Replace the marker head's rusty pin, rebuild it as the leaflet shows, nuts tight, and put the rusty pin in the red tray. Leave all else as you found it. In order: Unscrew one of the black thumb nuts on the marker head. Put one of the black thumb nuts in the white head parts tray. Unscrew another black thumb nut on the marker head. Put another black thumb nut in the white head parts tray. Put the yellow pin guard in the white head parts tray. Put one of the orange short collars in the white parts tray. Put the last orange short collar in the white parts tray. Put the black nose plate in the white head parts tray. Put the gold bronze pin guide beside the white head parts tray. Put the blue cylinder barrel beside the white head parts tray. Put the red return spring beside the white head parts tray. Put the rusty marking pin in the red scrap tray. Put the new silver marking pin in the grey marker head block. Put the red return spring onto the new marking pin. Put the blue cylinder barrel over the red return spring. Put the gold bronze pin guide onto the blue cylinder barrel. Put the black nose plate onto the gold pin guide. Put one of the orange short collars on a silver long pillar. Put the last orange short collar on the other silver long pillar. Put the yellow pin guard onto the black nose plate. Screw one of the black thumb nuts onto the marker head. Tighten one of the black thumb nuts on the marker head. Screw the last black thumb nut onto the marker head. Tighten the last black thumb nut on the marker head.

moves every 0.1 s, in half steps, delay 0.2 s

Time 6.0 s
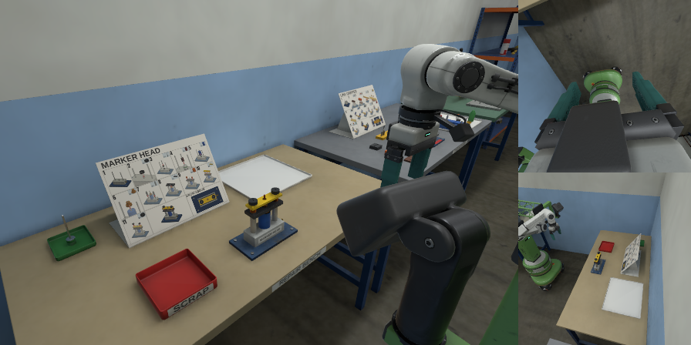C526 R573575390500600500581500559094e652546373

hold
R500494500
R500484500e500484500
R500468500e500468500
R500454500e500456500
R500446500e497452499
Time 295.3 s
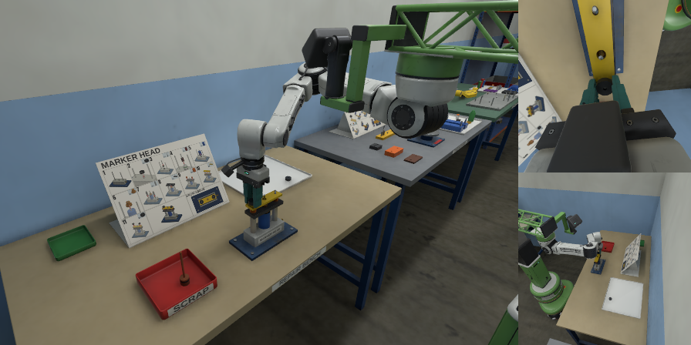C526 R494628454500600500572500431027e546542518

R500498500500608500500e500504500
R500498500500620500500
R500498500500620500500
R500498500500622500500e501512502
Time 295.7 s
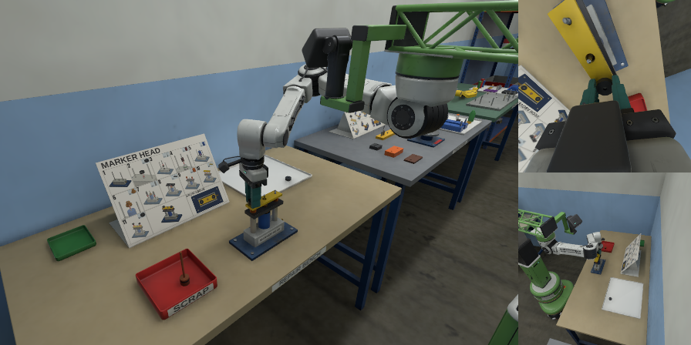C526 R494628454500600500525500403027e546544518

R498498501500622500500
R498498501500622500500e500508500
R498498501500622500500
R500498500500622500500e504508505
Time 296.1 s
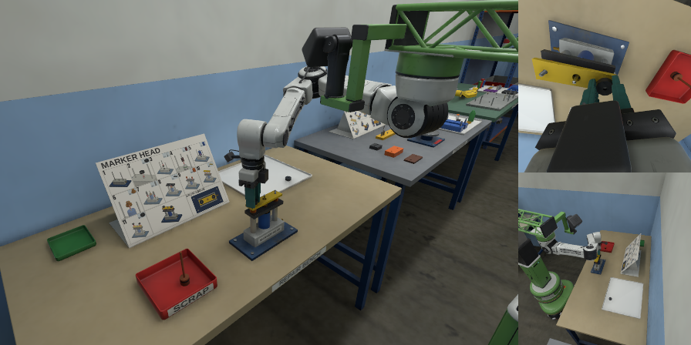C526 R494628454500600500441500420027e546546519

R500498500500620500500
R500498500500620500500e503510503
R500498500500622500500
R500498500500622500500
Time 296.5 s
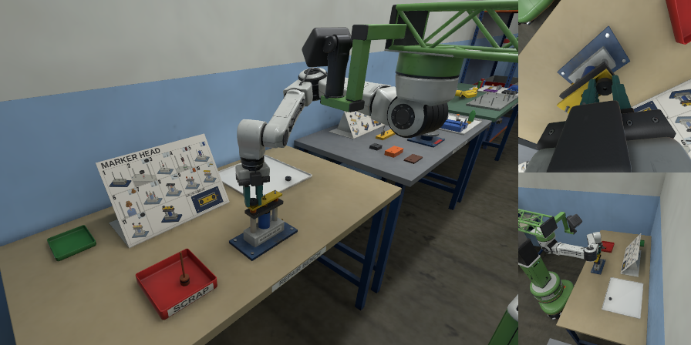C526 R494628454500600500400500506027e547549519

R500498500500622500500e500508500
R500498500500622500500
R500498500500620500500
R500498500500620500500e500516500
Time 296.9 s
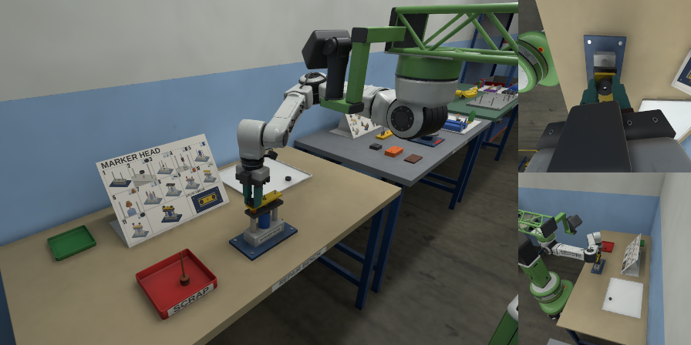C526 R494628454500600500433500574027e547552520

R500498500500622500500
R500498500500622500500e503514501
R500498500500622500500
R500498500500622500500e503516501
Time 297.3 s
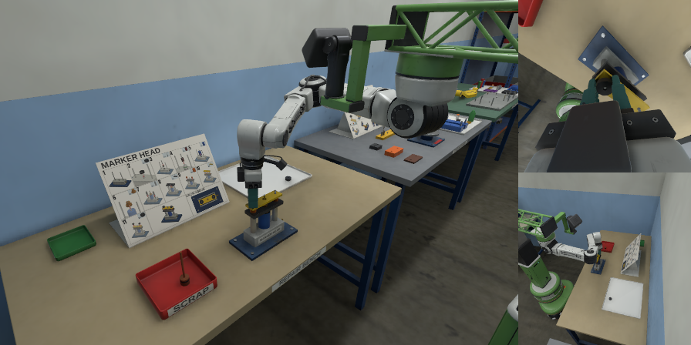C526 R494628454500600500514500599027e548555520

R500498500500596500500
R502498499500550500500
hold
hold
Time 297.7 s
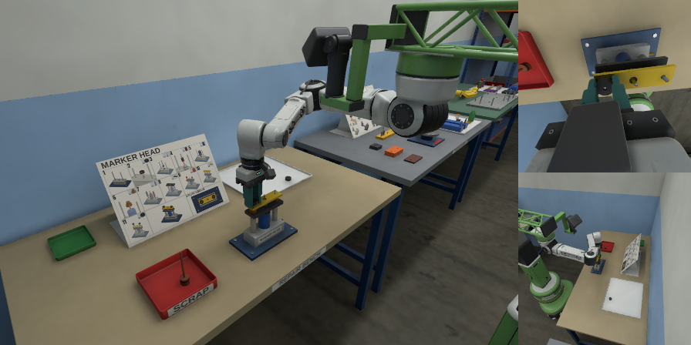C526 R494628454500600500577500564027e548558520

hold
R500498500500504500515
hold
hold
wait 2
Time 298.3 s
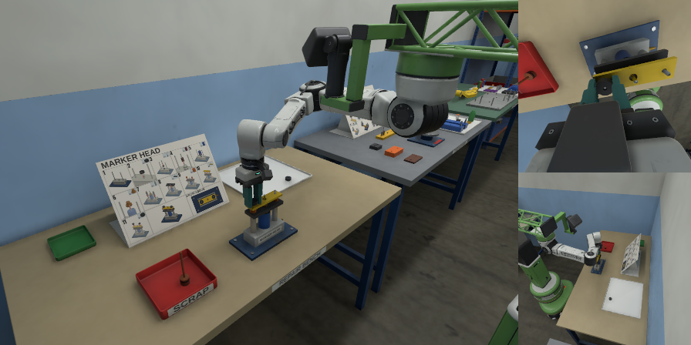C526 R494628454500600500578500563029e548558520

hold
R502490499
R502474499
R501466502500498500500
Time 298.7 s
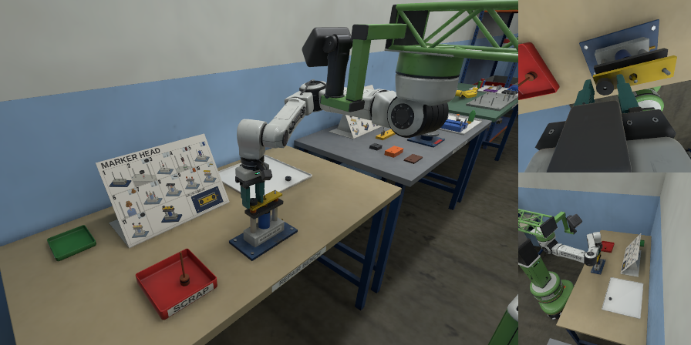C526 R494627454500600500579500562042e548558520

R503468507500492500500e504472505
R510476528500484500500
R522486558500474500500
R528496582500464500500
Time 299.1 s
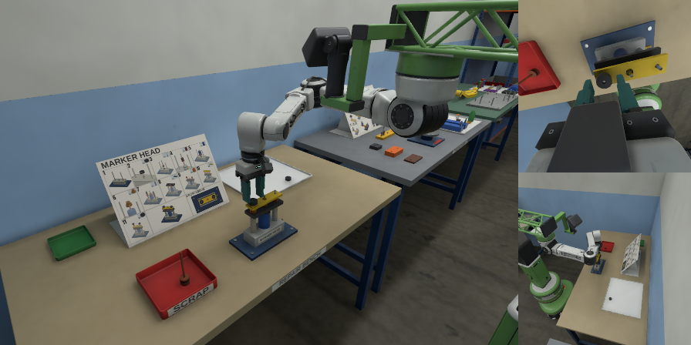C526 R495622456500600500576500565042e550553522

R533506595499458498500
R536510600499454498500e589496542
R538514601500450500500e588494535
R537516602501446502500e587494527
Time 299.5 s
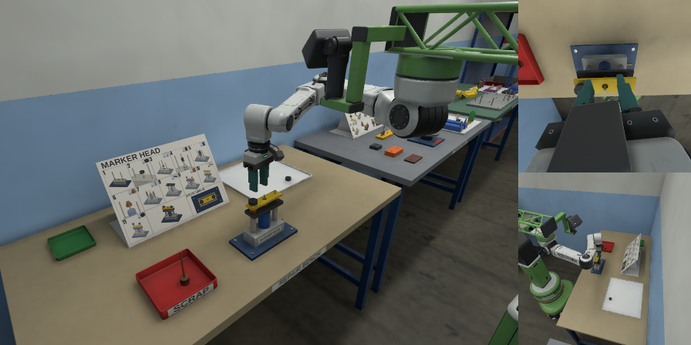C526 R501621473500600500556500583042e567552531

R537518602502444499500e580496522
R537518602502442499500e578494518
R536518600500440500500e576496514
R536522600500440500500e570498510
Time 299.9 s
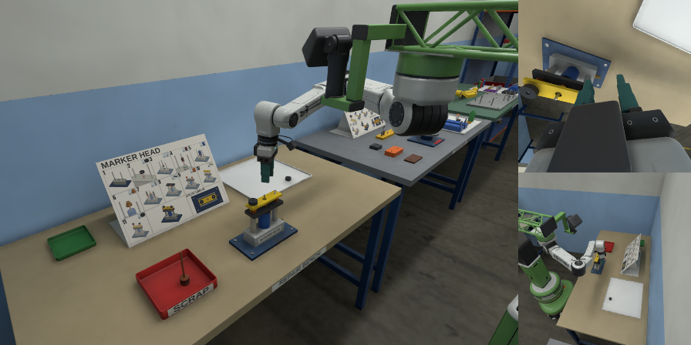C526 R509625497500600500515500599042e585551536

R535526598500438500500e564502507
R535526598502438499500e554502504
R535528598502438499500e549502502
R535528598501438502500e547502501
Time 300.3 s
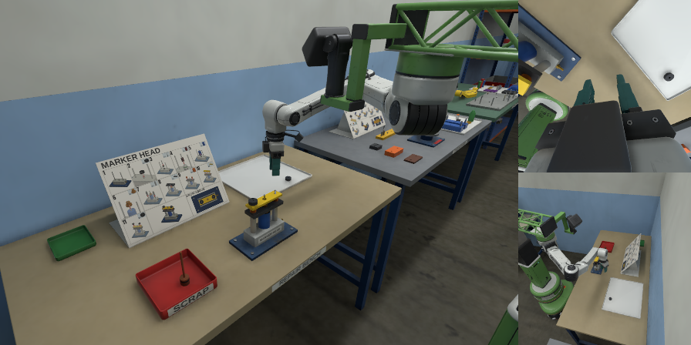C526 R517631518500600500471501596042e598552537

R535534598500438500500
R534534596502440499500
R535540594500442500500
R534544592501446502500
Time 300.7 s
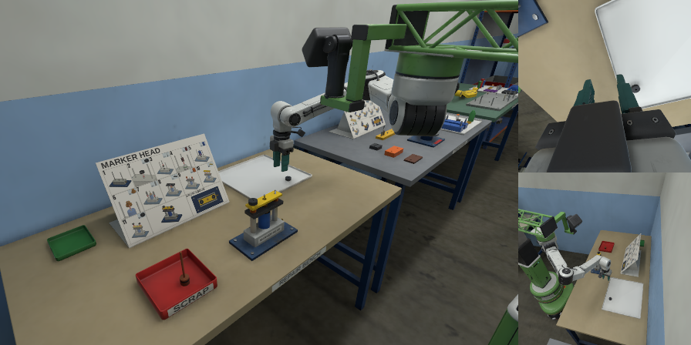C526 R524638539500600500432500574042e606553537

R532550591501448502500e508518499
R530558583502450499500e497526499
R526566574502456499500e490538498
R519566553501460502500e492540497
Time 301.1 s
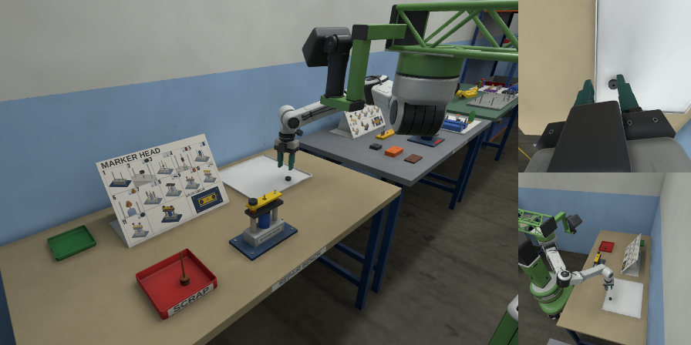C526 R531649558500600499410500543042e608558537

R509552529501464502500
R504534509502474499500
R501514502
hold
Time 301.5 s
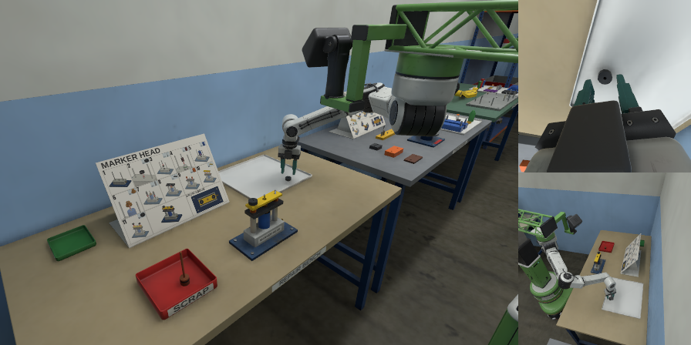C526 R534660566500600499402500519042e606565536

hold
hold
hold
R500510500
R500522500
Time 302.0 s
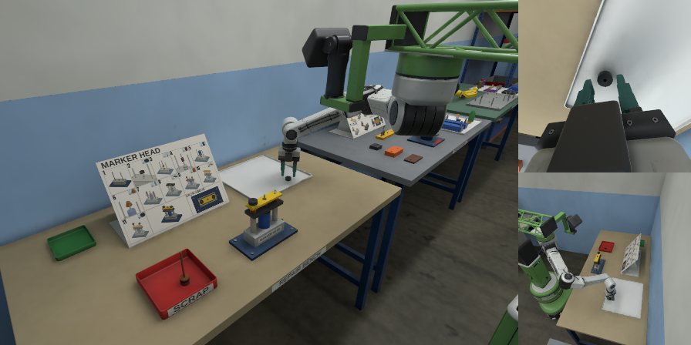C526 R534661566500600500402500518042e606566536

R499530498
R500526500
R500516500
hold
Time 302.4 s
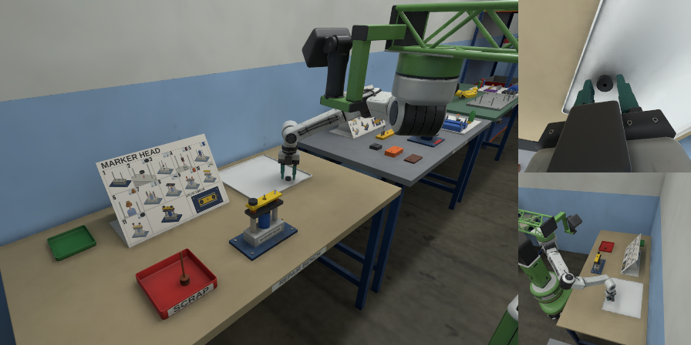C526 R534666566500600500402500518042e605569536

hold
R500498500501500502460
R500498500501500502460
R502498499500500500460
R500500500500500500460
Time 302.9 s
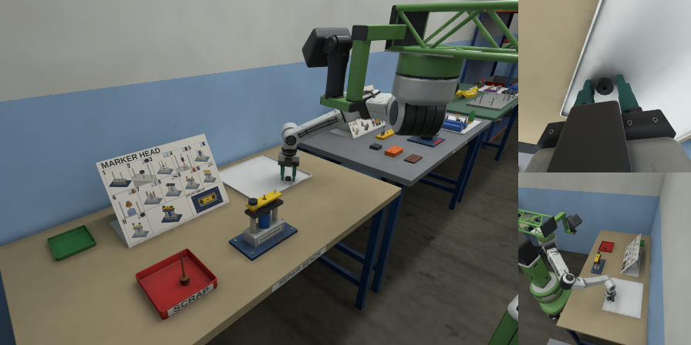C526 R534667566500600500402500518042e605570536

R500500500
hold
R500496500
R500482500
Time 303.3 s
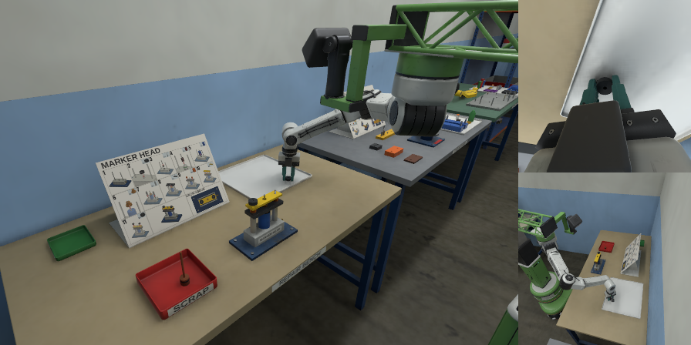C526 R534666566500600500402500518027e605570536

R498462496500498500500
R495442478500488500500e511458506
R491432456499478498500e511446506
R485430432499468498500e511446504
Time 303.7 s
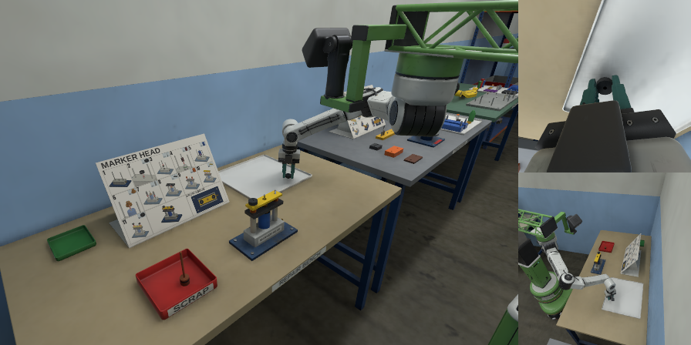C526 R533658563500600501401500513027e607565536

R482434416498462501500e508452503
R480440406498458501500
R479446404500454500500
R478452400499450498500
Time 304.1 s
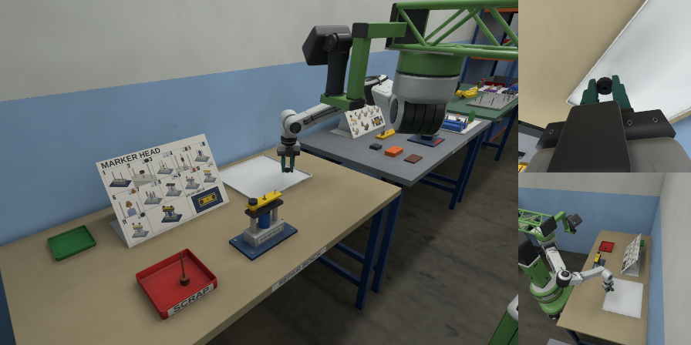C526 R530646548500600500401500489027e609555537

R477454399499448498500
R477456399498446501500e471466500
R477456399498446501500
R476458397498446501500
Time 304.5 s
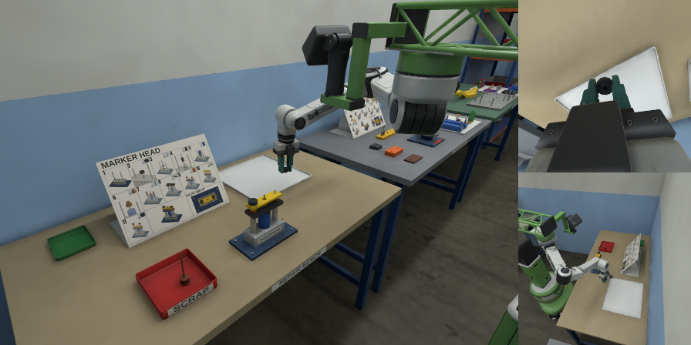C526 R525635524500600500414500448027e606548537

R476460397499446498500
R478464396500446500500
R478466396500446500500e440476494
R475468395500450500500e430478490
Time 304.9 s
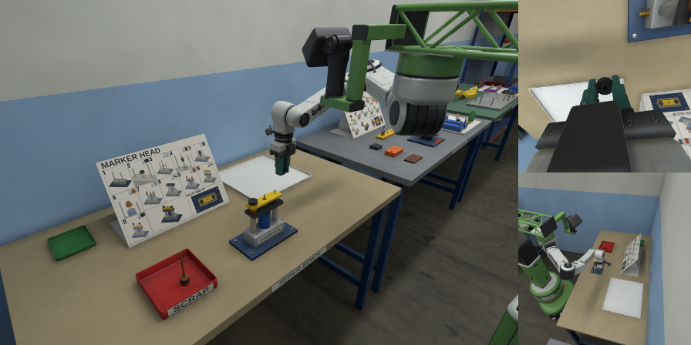C526 R520627502500600500441500419027e596542537

R475470395499452498500e421482485
R477476394497456499500e419488481
R478480402498460501500
R484494424498466501500
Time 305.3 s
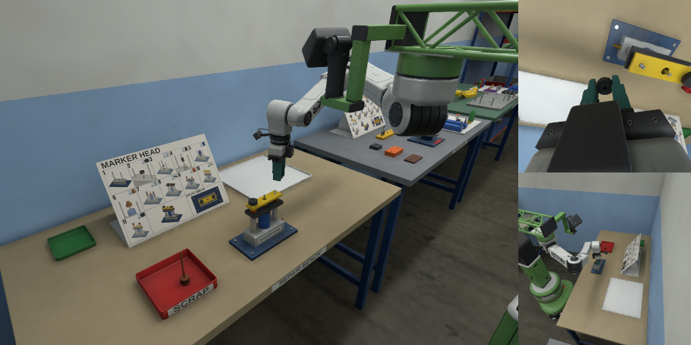C526 R515621480500600500472500404027e580538534

R489506450500472500500
R496508476500484500500
hold
hold
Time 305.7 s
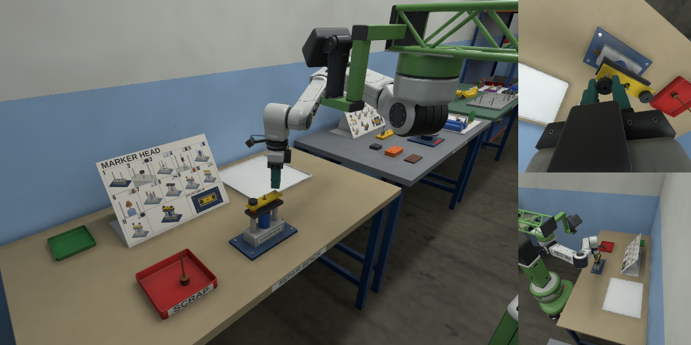C526 R513622471500600500488500401027e570539531

R500498500
hold
R500502500
R500510500
R500516500
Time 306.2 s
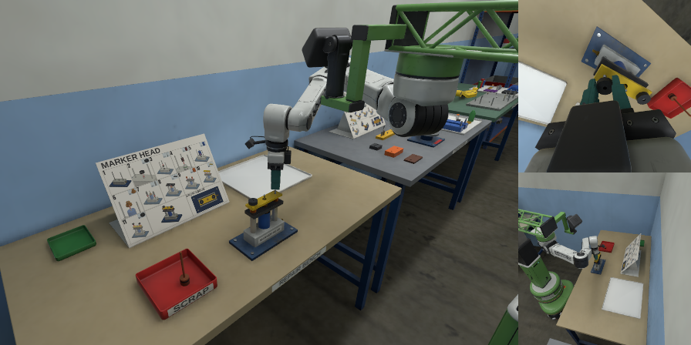C526 R513622471500600500488500401027e570540531

R500518500
R500518500
R500516500
R500510500500524500500
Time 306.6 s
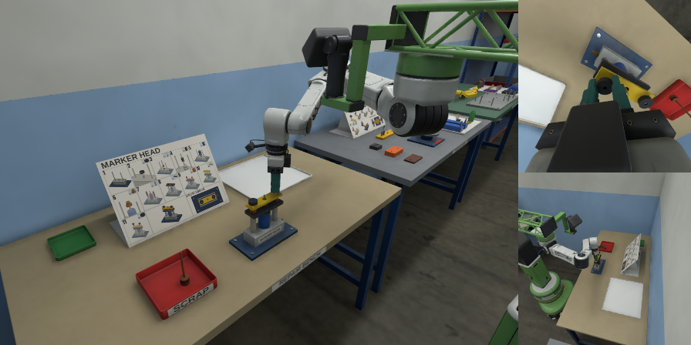C526 R513626471500600500488500401027e570543531

R500504500500570500500e501512502
R500502500500604500500
R500502500500614500500e503518503
R500502500500616500500
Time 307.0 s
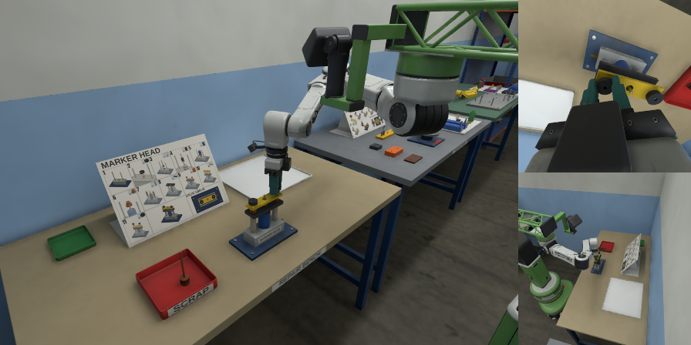C526 R513627471500600500448500415027e570545531

R500502500500616500500
R500502500500616500500e503522501
R500502500500616500500
R500502500500616500500e504520505
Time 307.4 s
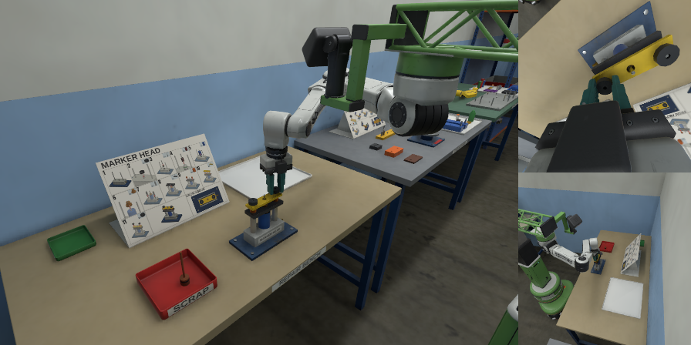C526 R513627471500600500402500482027e570550532

R501502502500616500500
R501502502500618500500
R500502500500618500500e505522502
R500502500500616500500
